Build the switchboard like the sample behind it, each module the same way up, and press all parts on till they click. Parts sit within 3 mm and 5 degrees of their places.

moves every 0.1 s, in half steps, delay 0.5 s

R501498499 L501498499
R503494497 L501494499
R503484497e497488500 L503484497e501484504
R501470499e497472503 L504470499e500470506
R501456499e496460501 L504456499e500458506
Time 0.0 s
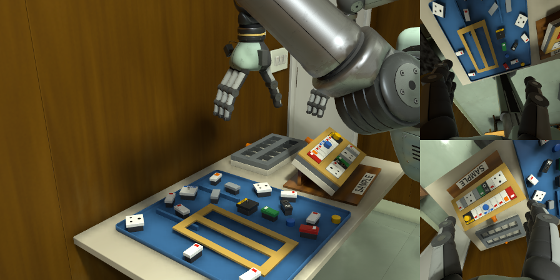C521 R590592547500600500412500453126t500425645i523574647m500574647r477574647e661498532 L522569480500600500588500547126t500576645i523426647m500426647r477426647e500486408

R504448499e499456499 L503448497e503454503
R504448499e499456499 L501448499e503454503
R501452499e497458500 L501452499e501456504
R501458499e496460501 L501456499e500458506
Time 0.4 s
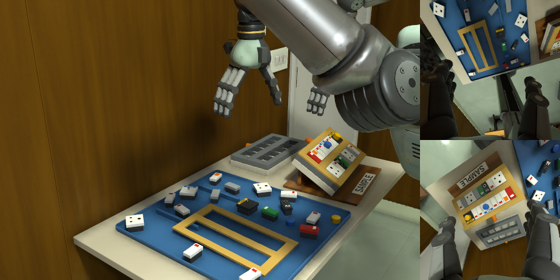C521 R589588547500600500412500453126t500425645i523574647m500574647r477574647e661494532 L522565480500600500588500547126t500576645i523426647m500426647r477426647e500483408

R501460499e496462501 L501460499e500460506
R501458499e497462500 L503458497e501460504
R501460499e497462500 L503460497e501460504
R503462497e496464501 L504462499e500462506
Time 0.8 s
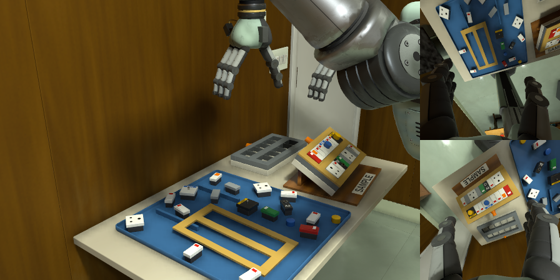C521 R590577547500600500412500453126t500425645i523574647m500574647r477574647e661484532 L522554480500600500588500547126t500576645i523426647m500426647r477426647e501473408

R503460497e496462501 L504460499e500460506
R503464497e497464503 L503462497e498462507
R503470500e496466504 L501470499e496464507
R503484500e496482504 L501486499e497480508
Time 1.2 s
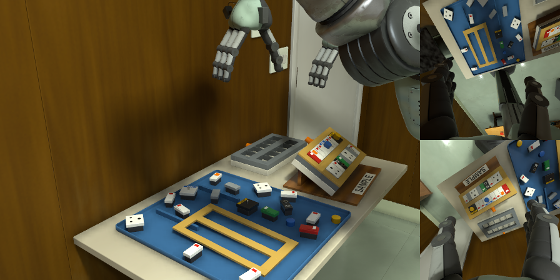C521 R590568547500600500412500453126t500425645i523574647m500574647r477574647e661475532 L522546480500600500588500547126t500576645i523426647m500426647r477426647e501464408

hold
R503500497
hold
hold
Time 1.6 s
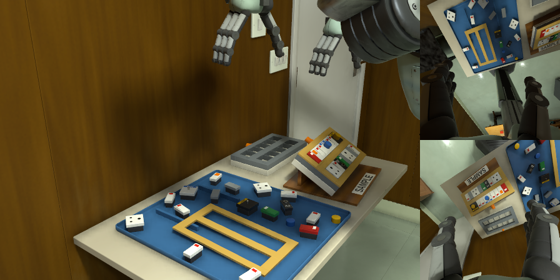C521 R590561547500600500412500453126t500425645i523574647m500574647r477574647e661467532 L522538480500600499588500547126t500576645i523426647m500426647r477426647e500456408

B500500501
B500500507
B501499518
B502498530
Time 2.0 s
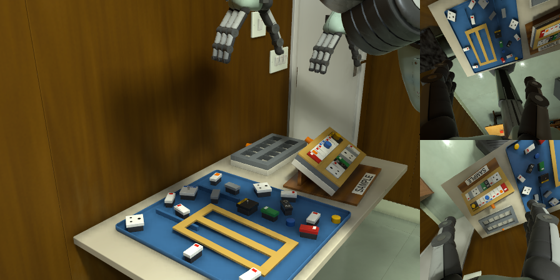C521 R590561547500600500412500453126t500425645i523574647m500574647r477574647e661466532 L522538480500600499588500547126t500576645i523426647m500426647r477426647e500455408

B503498540
B503498549
B504497558
B504497564
B505497569
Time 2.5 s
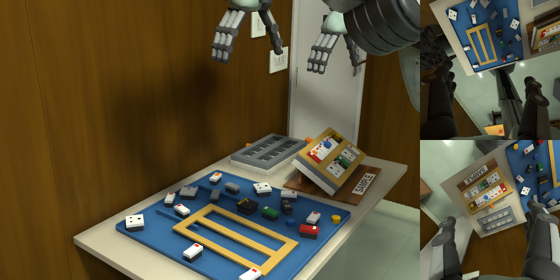C521 R585560546500600500413500450126t500425645i523574647m500574647r477574647e655466535 L520538476500600499586501550126t500576645i523426647m500426647r477426647e501455402

B505497573
B505496576
B505496577
B505497578
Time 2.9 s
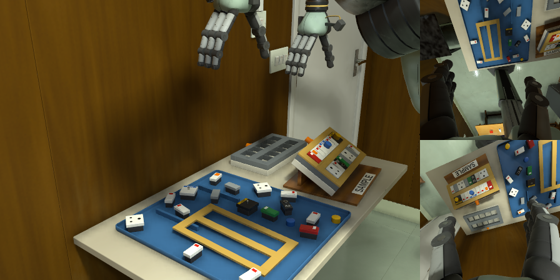C521 R565561540500600499423500437126t500425645i523574647m500574647r477574647e634466540 L512538461500600499577500564126t500576645i523426647m500426647r477426647e505455383

B505497574
B505497569
B504497564
B503497555
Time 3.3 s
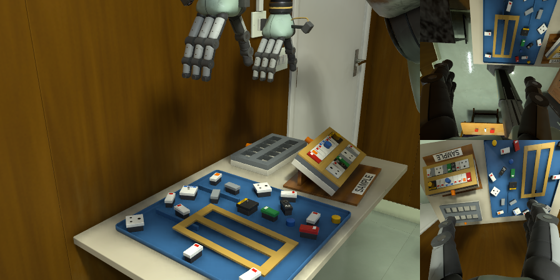C521 R538561526500600500439500421126t500425645i523574647m500574647r477574647e606466541 L505538437500600499561500579126t500576645i523426647m500426647r477426647e516455359

B503498546
B503498538
B502499527
L503498503 B501499516
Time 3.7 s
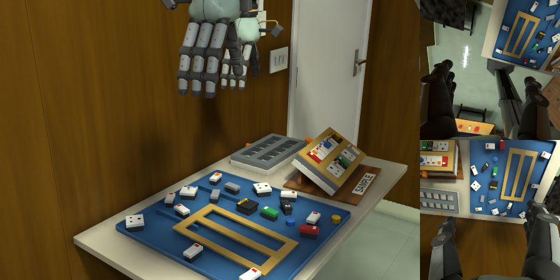C521 R516560506500600500458500409126t500425645i523574647m500574647r477574647e579466536 L503538412500600500542500591126t500576645i523426647m500426647r477426647e531455339

hold
hold
hold
hold
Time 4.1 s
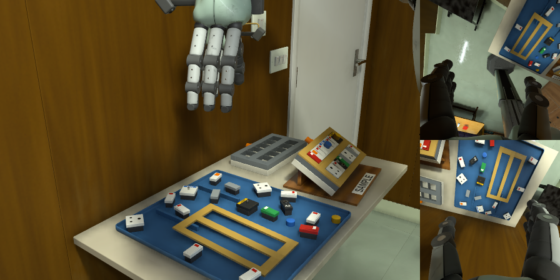C521 R506560492500600500471500404126t500425645i523574647m500574647r477574647e565466532 L505538397500600500529500596126t500576645i523426647m500426647r477426647e541455330

hold
hold
Ri500501500r500501500
Ri500507497r500507497
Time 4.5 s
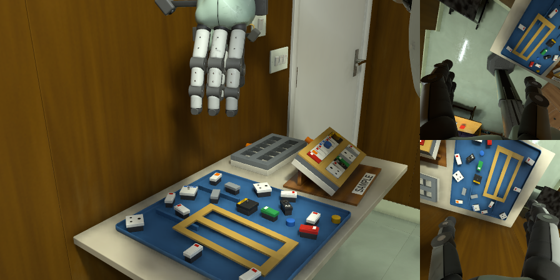C521 R504561490500600500472500404126t500425645i523574647m500574647r477574647e564466531 L506538395500600500527500596126t500576645i523426647m500426647r477426647e542455329

Ri500516492r500516492
Ri500518490r500518490
Ri500520487r500520487
Ri500514490r500514490
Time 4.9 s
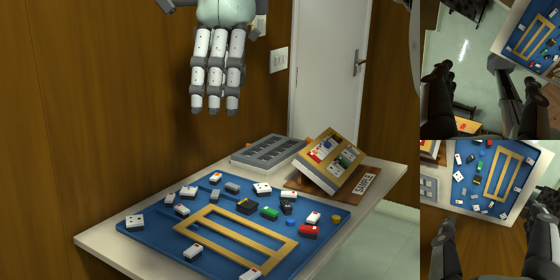C521 R504560490500600500472500404126t500425645i523574647m500574647r477574647e564466531 L506538395500600500528500596126t500576645i523426647m500426647r477426647e542455329

Ri500510492r500510492
hold
hold
R505508490500502500500t500503500m500498500
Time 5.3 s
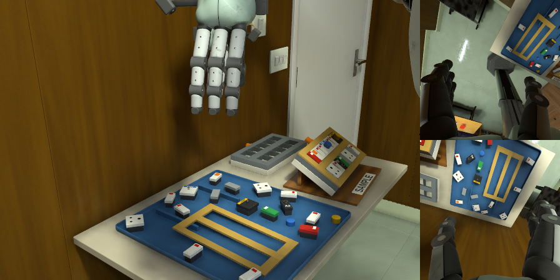C521 R504560490500600500472500404126t500425645i523593637m500574647r477593637e564466531 L506538395500600499528500596126t500576645i523426647m500426647r477426647e542455329

R509520478500506500500t500506500m500494500
R511536462500510500500t500509500m500491500
R514552448500514500500t500510500m500490500
R516564435501516501500t500510500m500490500
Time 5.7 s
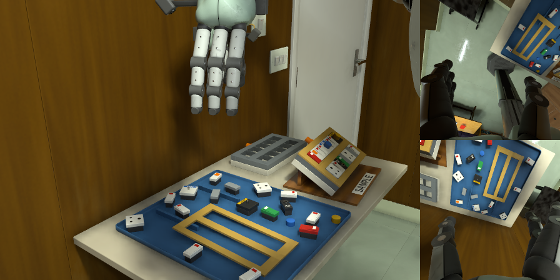C521 R504560490500600500472500404126t500424645i523602629m500574647r477602629e564466531 L506538395500600500528500596126t500576645i523426647m500426647r477426647e542455329

R518574426501518501500t500508500m500490500
R519576424499520501500t500507499m500489499e452546460
R521580420499520501500t500506499m500489499e453548456
R519578424499520501500t500506500m500489500e453554448
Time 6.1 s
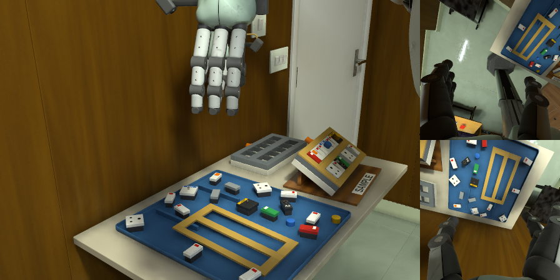C521 R506568483501600500465500406113t500433645i523602629m500564647r477602629e559471529 L506537395500600499528500596126t500576645i523426647m500426647r477426647e542455329

R519580424500520500500t500507500m500489500
R519580427500520500500t500508500m500489500
R519580430499518501500t500509500m500495500
R518582431500518503500t500509500m500495500
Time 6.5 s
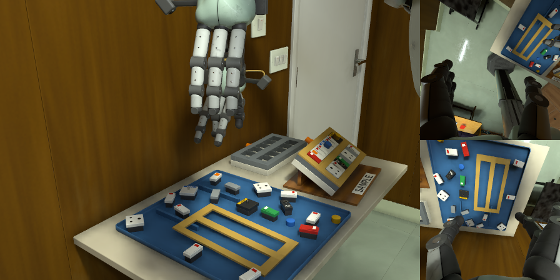C521 R510585466500600500452500412091t500442645i523602629m500551646r477602629e549481520 L506538395500600499527500596126t500576645i523426647m500426647r477426647e542455329

R519586430500518503500t500509500m500495500e474568434
R517584434499518501500t500509499m500496500e481564433
R516586438499516501500t500509499
R514578451499512501500t500503500i500499501m500491499r500499501
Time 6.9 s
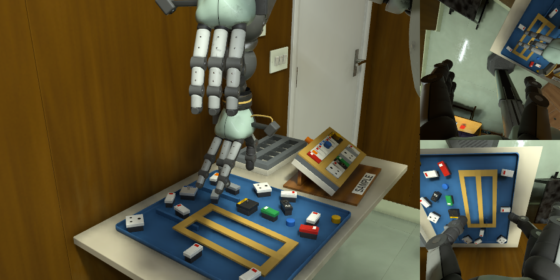C521 R514603449501600500439500421072t500450645i523602629m500539646r477602629e540494508 L506538395500600500528500596126t500576645i523426647m500426647r477426647e542455329

R511564468500510500500t500514498i500495504m500474493r500495504
R506548483t500502500i500501500m500501500r500501500
R504532493t500501500
R503516500
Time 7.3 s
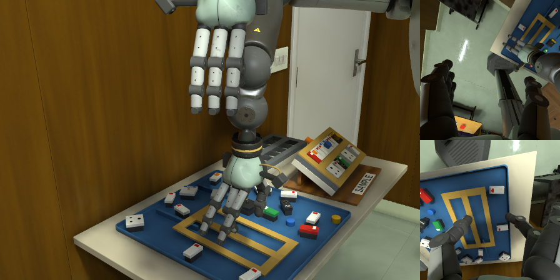C521 R517623434500600500429500430058t500459645i523602629m500536646r477602629e536510493 L506537395500600500527500596126t500576645i523426647m500426647r477426647e542454329

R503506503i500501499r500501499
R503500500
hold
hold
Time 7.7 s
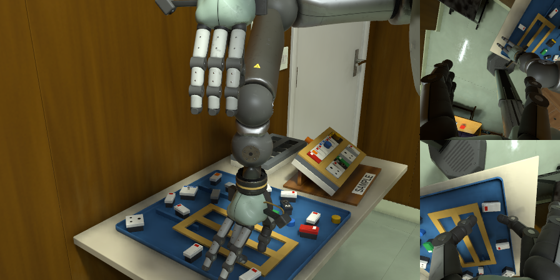C521 R519634429501600501426501433046t500465644i523602630m500529646r477602630e536519486 L506538395500600500527500596126t500576645i523426647m500426647r477426647e542454330

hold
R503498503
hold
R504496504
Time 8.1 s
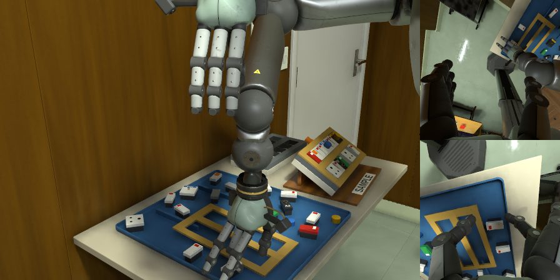C521 R519635429500600500426501433053t500464645i523602629m500534646r477602629e536520486 L506538395500600500528500596126t500576645i523426647m500426647r477426647e542455330

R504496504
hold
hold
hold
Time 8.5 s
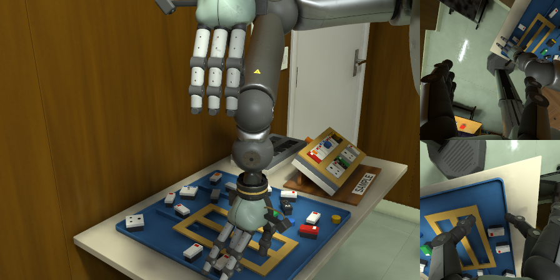C521 R519635429500600500426501433053t500464645i523602629m500535646r477602629e536520486 L506538395500600500527500596126t500576645i523426647m500426647r477426647e542455330

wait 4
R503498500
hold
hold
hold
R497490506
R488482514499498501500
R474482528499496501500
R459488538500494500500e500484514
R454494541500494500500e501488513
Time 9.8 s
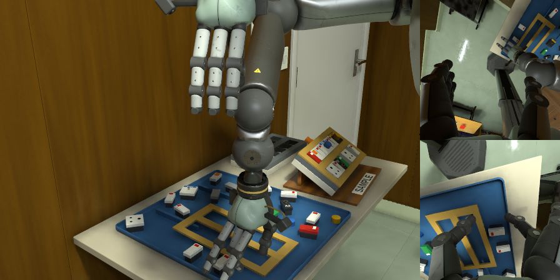C521 R519635429500600500426501433053t500464645i523602629m500535646r477602629e536520487 L506538395500600500528500596126t500576645i523426647m500426647r477426647e542455330

R458502537499494501500e497496508
R470510526e499504501
R484512515500498500500e499512496
R497510506
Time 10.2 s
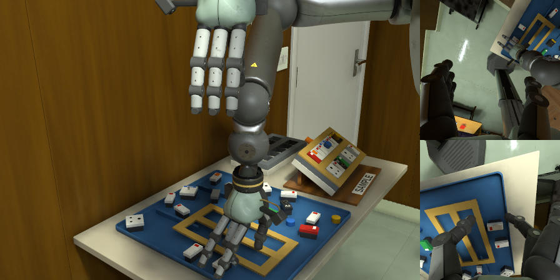C521 R514632433500600500427500432053t500464645i523602629m500535646r477602629e536517490 L506538395500600500527500596126t500576645i523426647m500426647r477426647e542455330

R503504503
R504500502
hold
hold
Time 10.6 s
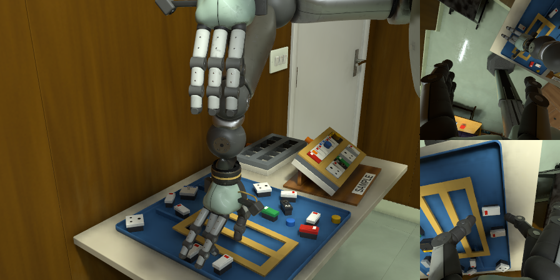C521 R505634440500600499430500429053t500464645i523602629m500535646r477602629e536517492 L506537395500600500528500596126t500576645i523426647m500426647r477426647e542455329

hold
hold
hold
hold
R501514501
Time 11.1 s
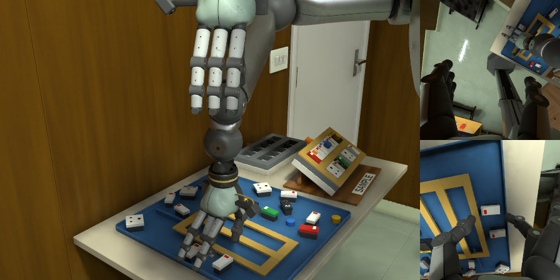C521 R505635440500600500430500429053t500464645i523602629m500535646r477602629e536517492 L506538395500600500528500596126t500576645i523426647m500426647r477426647e542455330

R500530503e502532493
R500538503e503546494
R501536501e504542496
R501524501
R501512501
R504504502
R504500502
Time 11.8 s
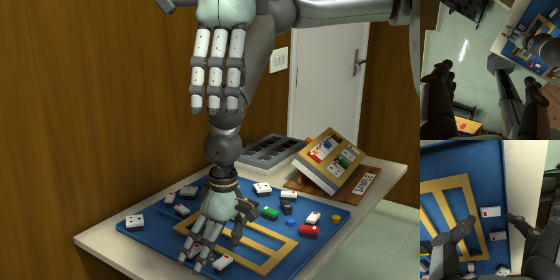C521 R505639440500600500430500429053t500464645i523602629m500535646r477602629e536523491 L506537395500600500528500596126t500576645i523426647m500426647r477426647e542455330

hold
hold
Rt500503500m500497500
Rt500505500m500495500
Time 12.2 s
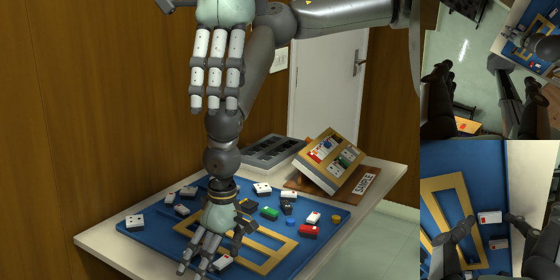C521 R505644440500600500430500429053t500464645i523602629m500535646r477602629e537527490 L506538395500600500528500596126t500576645i523426647m500426647r477426647e542455330

hold
Rt500505500m500495500
Rt500504500m500496500
Rt500501500m500499500
Rt500507498i500497502m500489497r500497502
Rt500514496i500495504m500478493r500495504
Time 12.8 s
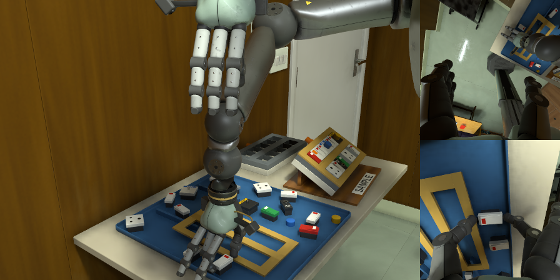C521 R505645440500600500430500429046t500467645i523602629m500531646r477602629e537527490 L506538395500600500528500596126t500576645i523426647m500426647r477426647e542455330

Rt500519495i500494505m500471490r500494505
Rt500518495i500494505m500473491r500494505
R503490500t500520494i500494505m500472490r500494505
R504476502i500493505r500493505
R507460510500496500500i500493504r500493504
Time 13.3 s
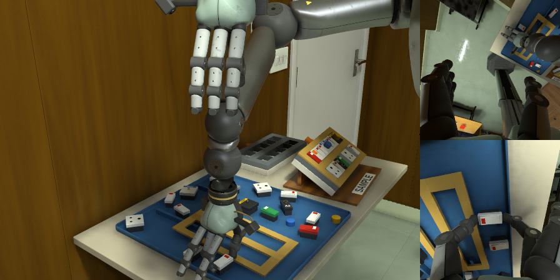C521 R505645440500600500430500429041t500470644i523601630m500528646r477601630e537527490 L506538395500600500528500596126t500576645i523426647m500426647r477426647e542455330

R512448527500492500500i500493504r500493504
R518446557500486500500i500493504r500493504
R527458587500476500500i500494504r500494504e512448580
R532472604500472500500i500494503r500494503e519452587
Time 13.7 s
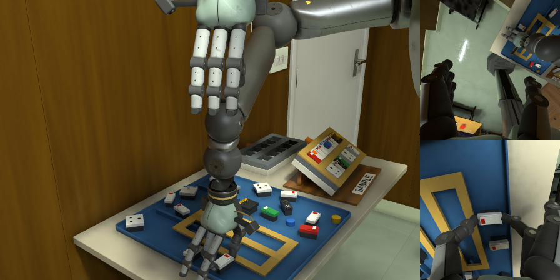C521 R505643440500600500430500429039t500471644i523594636m500527646r477594636e536525491 L506538395500600500528500596126t500576645i523426647m500426647r477426647e542455330

R534478611500470500500i500493503r500493503e527458593
R535482610500470500500e533464587
R535484610501470499500e540474589
R536490611500470497500e555506605
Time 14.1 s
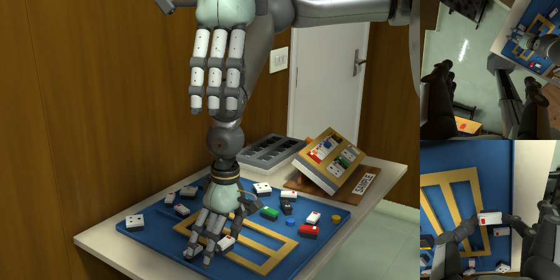C521 R507633449499600500436499423039t500471644i523586641m500527646r477586641e537515504 L506538395500600500527500596126t500576645i523426647m500426647r477426647e542455330

R536492611500470497500e566524608
R535492613500468500500e571520595
R535492610500468500500e574516584
R536492611500470500500e577508576
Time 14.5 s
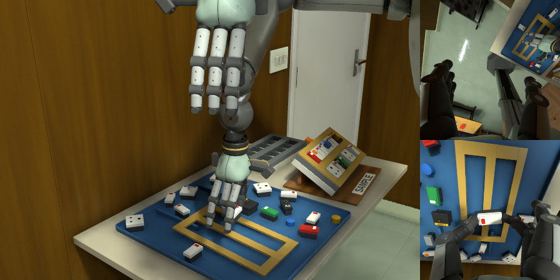C521 R514628473499600500456499410039t500471644i523578644m500527646r477578644e545507525 L506537395500600500527500596126t500576645i523426647m500426647r477426647e542455329

R535494610500470500500e579510566
R532494607500470500500e578504559
R534496609500470500500e579506552
R534496609501468501500e577506543
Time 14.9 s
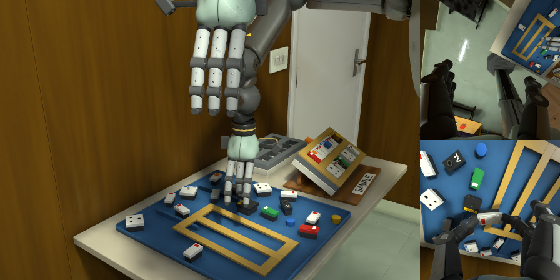C521 R521626498500600499478499402039t500471644i523578644m500527646r477578644e561511548 L506537395500600500528500596126t500576645i523426647m500426647r477426647e542455329

R536498611501468499500e571506535
R534496611501468499500e566502529
R534498609500470500500e563510523
R534496606500470500500
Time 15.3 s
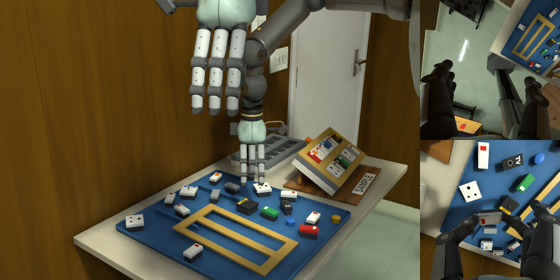C521 R528625522500600499501499400039t500471644i523578644m500527646r477578644e579512562 L506537396500600500527500596126t500576645i523426647m500426647r477426647e542454329

R535498607501470501500
R535500610501468501500
R532500607500468500500
R531502606500470500500
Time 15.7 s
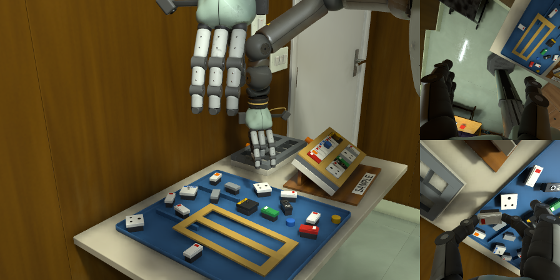C521 R535625547500600499525499403039t500471644i523578644m500527646r477578644e596513569 L506538396500600499528500596126t500576645i523426647m500426647r477426647e542455329

R534502609501470501500
R534504606501470501500
R532504604503468500500e490518501
R530506596503470500500
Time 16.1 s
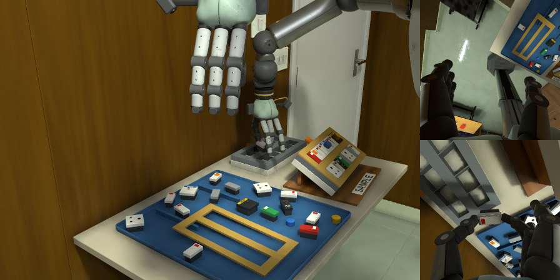C521 R542625572500600499546499411039t500471644i523578644m500527646r477578644e605513572 L506537396500600499528501596126t500576645i523426647m500426647r477426647e542455329

R526510580500476500500
R518512557500484500500
R510514531503490500500
R507512513
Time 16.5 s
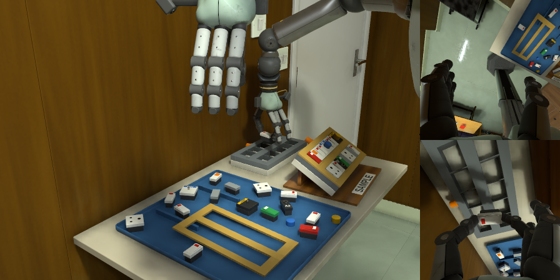C521 R549627596500600499566499424039t500471644i523578644m500527646r477578644e607516572 L506537396500600499528501596126t500576645i523426647m500426647r477426647e542455330

R503508500501498501500e496518498
hold
hold
hold
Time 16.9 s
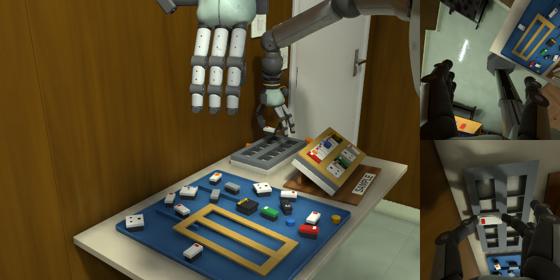C521 R554630613500600499577499436039t500471644i523578644m500527646r477578644e602519571 L506537396500600499528501596126t500576645i523426647m500426647r477426647e542455329

hold
hold
hold
hold
